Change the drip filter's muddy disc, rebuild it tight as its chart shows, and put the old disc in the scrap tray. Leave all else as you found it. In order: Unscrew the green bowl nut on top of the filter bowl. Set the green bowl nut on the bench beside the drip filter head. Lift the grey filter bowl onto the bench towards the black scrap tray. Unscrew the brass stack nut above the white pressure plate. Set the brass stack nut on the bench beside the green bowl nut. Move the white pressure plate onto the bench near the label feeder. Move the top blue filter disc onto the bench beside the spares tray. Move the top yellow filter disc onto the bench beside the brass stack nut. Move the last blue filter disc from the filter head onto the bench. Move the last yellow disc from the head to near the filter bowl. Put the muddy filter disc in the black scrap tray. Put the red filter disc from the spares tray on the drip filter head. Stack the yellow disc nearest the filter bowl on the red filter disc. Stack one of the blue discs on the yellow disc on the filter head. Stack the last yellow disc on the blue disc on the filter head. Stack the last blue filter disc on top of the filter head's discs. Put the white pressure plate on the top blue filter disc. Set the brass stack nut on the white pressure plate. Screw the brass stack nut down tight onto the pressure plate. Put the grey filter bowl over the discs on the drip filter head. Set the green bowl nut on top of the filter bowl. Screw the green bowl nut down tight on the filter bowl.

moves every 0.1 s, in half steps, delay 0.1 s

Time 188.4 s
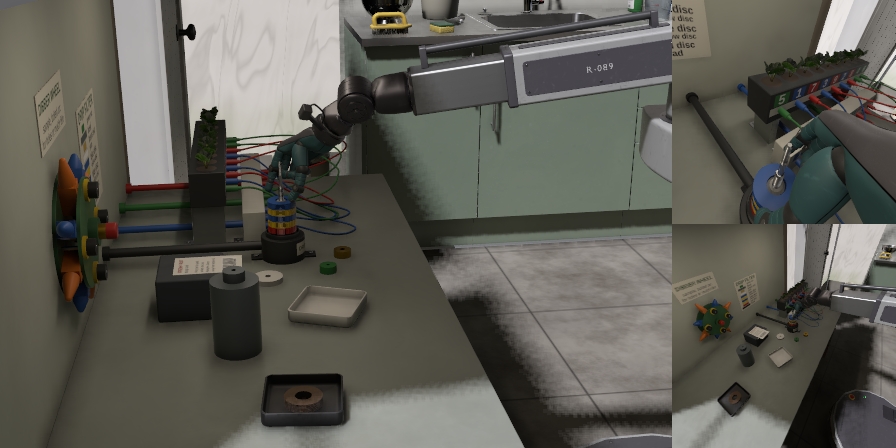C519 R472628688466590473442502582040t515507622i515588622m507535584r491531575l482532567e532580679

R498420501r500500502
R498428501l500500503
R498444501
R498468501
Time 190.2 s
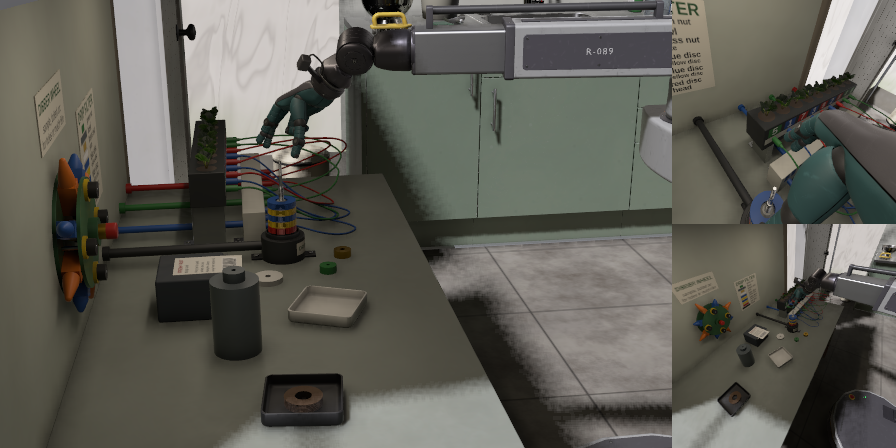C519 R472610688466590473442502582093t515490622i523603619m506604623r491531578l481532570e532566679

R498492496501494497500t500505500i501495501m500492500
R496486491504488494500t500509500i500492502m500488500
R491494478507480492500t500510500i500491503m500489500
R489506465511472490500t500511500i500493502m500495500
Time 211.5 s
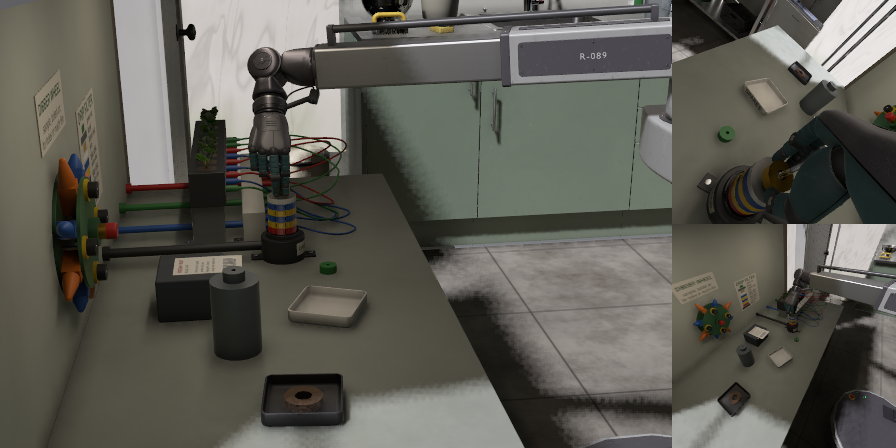C519 R472629687500600500506500400025t515526622i524567623m506566623r492531576l482531568e491577710

R500498500500572500500r500499496l502500496
R498500501500596500500r500499496l501499496
R501500502500608500500r500499496l501499496
R501500502500608500500
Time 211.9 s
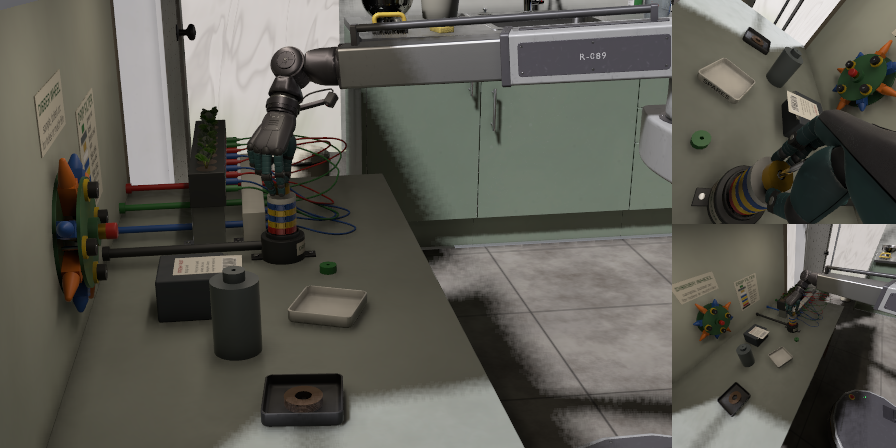C519 R472629687501600500448500415024t514527622i525566623m507566623r492530571l483531563e509577706

R501500502501608502500m499485494r500499496l501500497
R501500502503610501500
R500500500503610501500t506526490r500499496l500500498
R500500500501608502500r500500496
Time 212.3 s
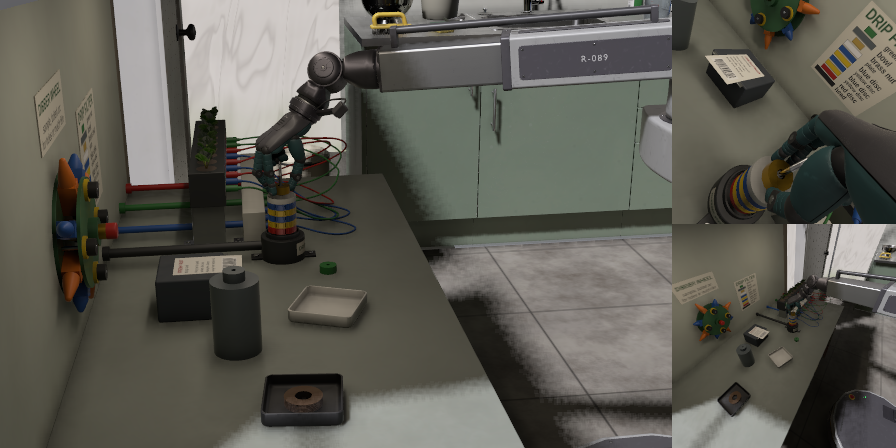C519 R472629687501600500405501469024t514527622i525566623m507566623r492529568l484530559e521577696

R502500499501606502500
R500500500502608499500i496484495m499486494r500500497l500501499
R499500498502608499500
R499500498503610501500
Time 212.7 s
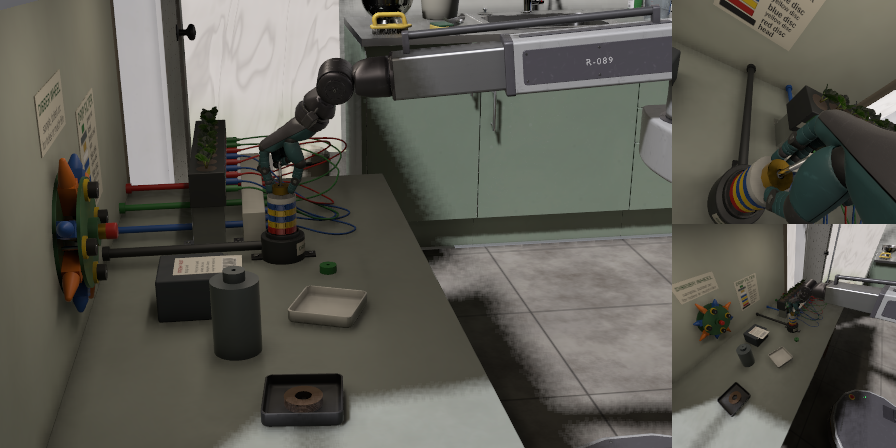C519 R472629687501600499412501547024t515527622i525566623m507565623r492529565l483530557e522577677

R500500500503608501500
R498500501502610499500
R498500501501610497500
R497500499501608497500t502521493i498488497m500491496
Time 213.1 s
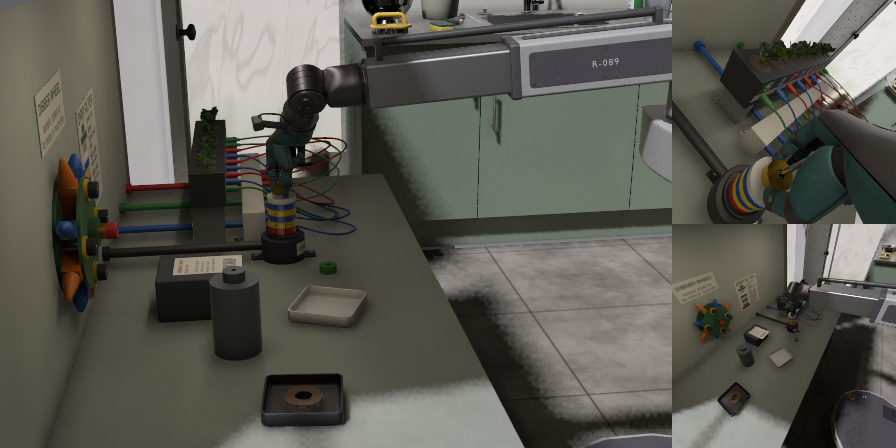C519 R472629687499600499483501599024t516526622i524566623m506565623r492528564l483531556e503577662

R498500501502600499500t501507498i499496499m500497499
R498500501502582499500t501500500i500501500m500501500r500500501
R498500501501536497500t501500500r500500501
R498500501499484498500t501500500i500501500m500501500r500500499
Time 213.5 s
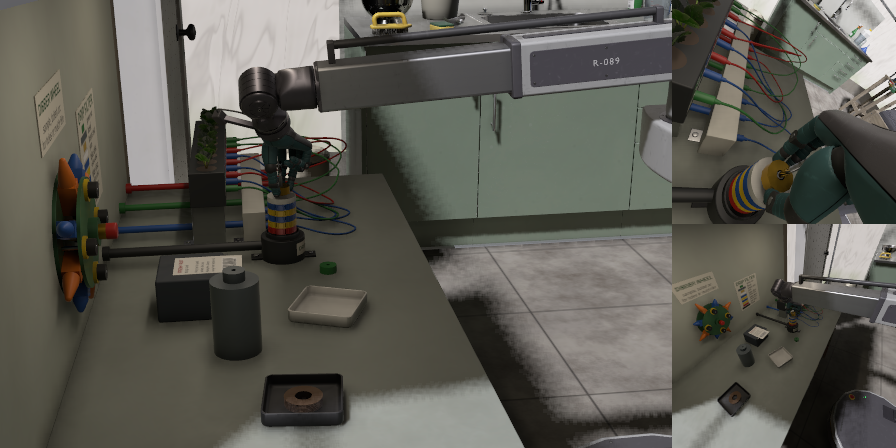C519 R472629687499600500546500589027t514524622i524567623m506566623r492528565l483531557e488578663

R498500501499438498500t501500500i500501500m500501500r500500499
R498500501500406500500t501498500i500503500m500503500
R500498500501394502500t500495499i500507500m500508499r500500503l500499504
R500498500501392502500t500495499i500506500r500499505l500500505
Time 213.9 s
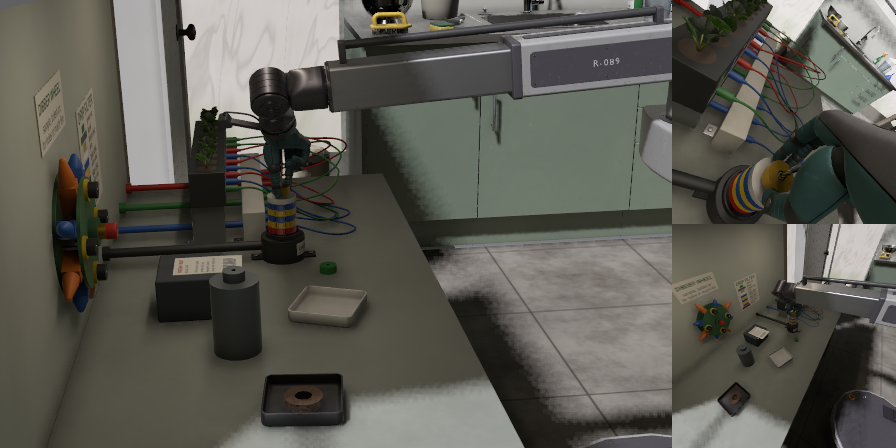C519 R472629687500600500507500600030t516523622i524569623m506568623r493528565l483531557e498578662

R500500500498392501500t499497500m500505500r499502509l499501510
R499500498498392501500t499500500m500501500r499502507
R500500500499392503500r499501504l500501504
R500500500499392503500t500502500r500501503l500501502
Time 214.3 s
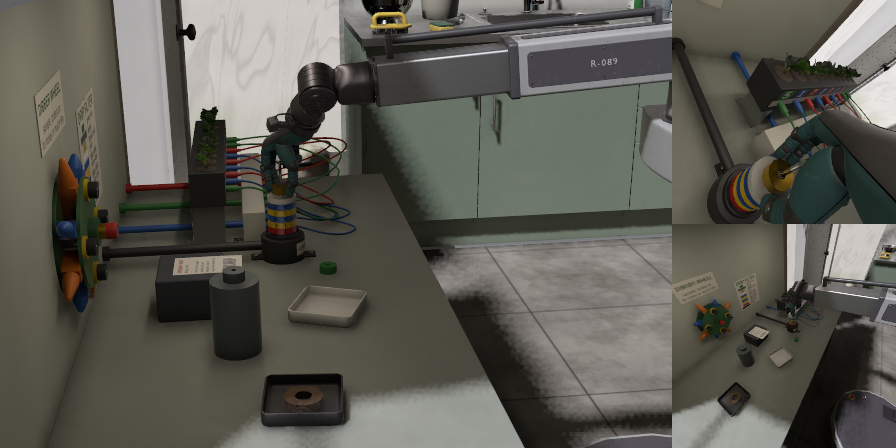C519 R472629687501600500433501574041t515519622i524575623m506575623r492530573l482531565e517577670

R499500503499392503500r500501503l500501502
R499500503497392504500
R498500501496392502500l500500504
R498498501498392501500r500501501
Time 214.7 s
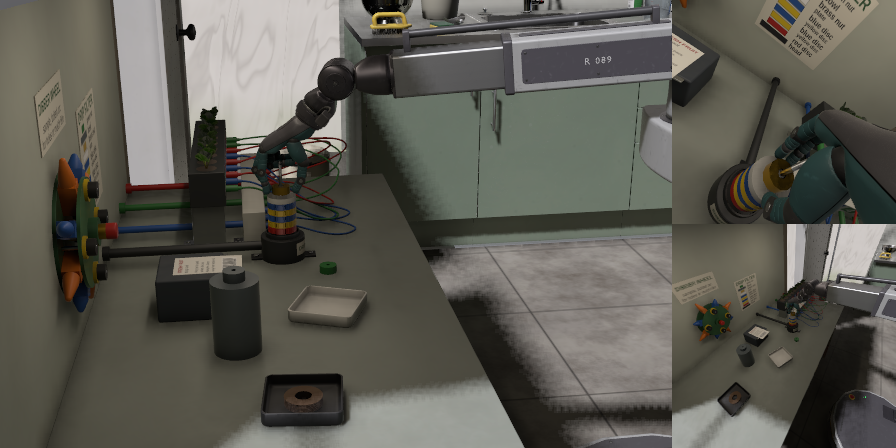C519 R472629687501600501400501493039t515521622i524575623m506575623r492531577l482532568e523577692

R498498501498392501500
R497500499496392500500
R497500499496390500500
R498500501497390499500t500501500i500499500m500499500
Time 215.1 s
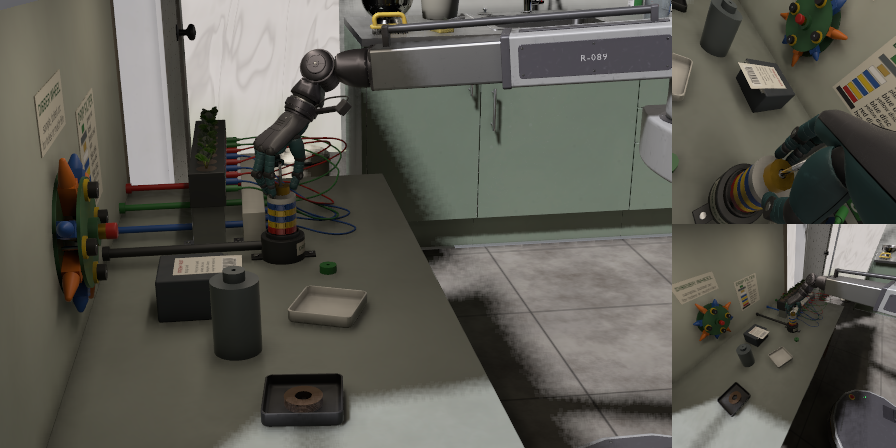C519 R472629687500600501428501430039t515521622i524575623m506575623r492532578l482532570e514577703

R498500501499396498500t500504500i500495500m500495500
R498498501498406496500t500508500i500492500m500492500
R498498501496440497500t500510500i500489500m500490500
R497498499497478499500t500503500i500498500m500499500
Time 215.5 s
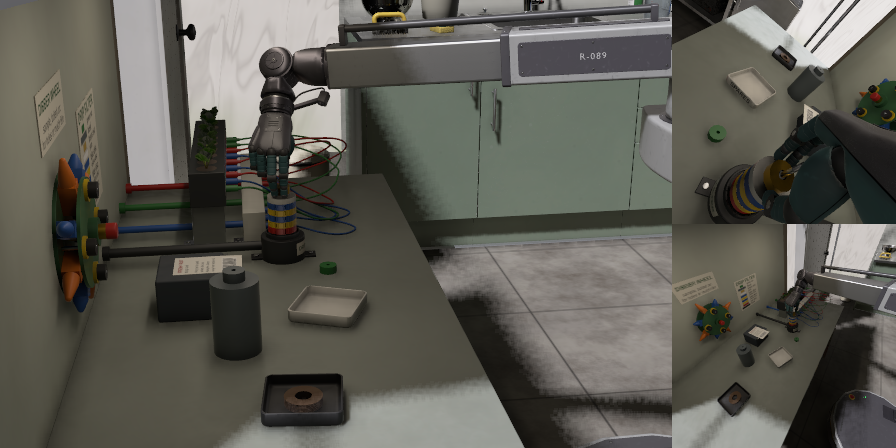C519 R472629687499600500502501400029t515525622i524569623m506569623r492532578l482532570e491578710

Rt501511497i499496499m500496498r500499497l501500498
R500500500t501521492i498492497m499492496r500499496l502499496
R500500500499504498500t502526489i498489497m499489495r500499496
R499500498499522498500t501524490r500499496l502499496
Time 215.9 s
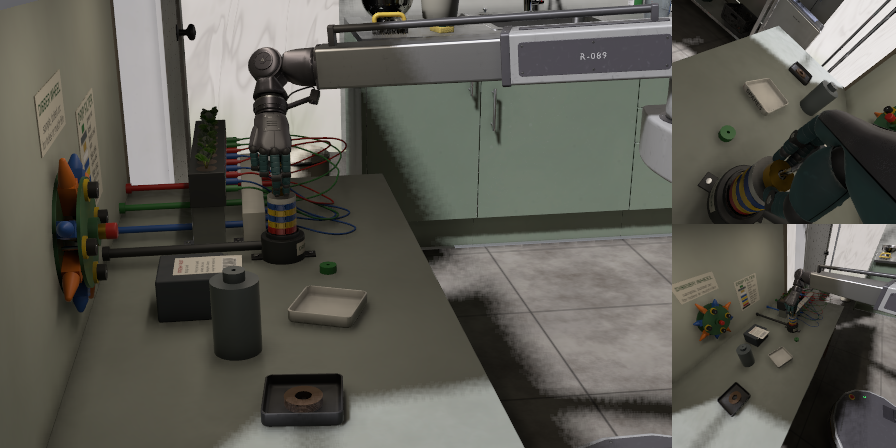C519 R472629687499600500507500400025t516527622i524567623m506568622r492531576l482532569e491578710

R499498498500544500500t502525490i498487497m500487495r500499496l502499496
R499498498502574499500m500487496r500499496l501499496
R497500499502596499500r500499496l501499496
R497500499501606502500r500499496
